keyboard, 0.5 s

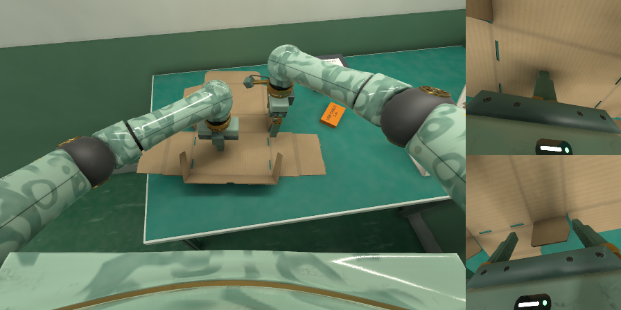R 126 548 446, 0 100 0, 1 0 100, 110. L -39 580 359, 0 100 -1, 100 0 -2, 0. Base. Camera 595, 0 87 49, 100 0 0

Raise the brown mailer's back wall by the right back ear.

R> a1 r25 s27 k2
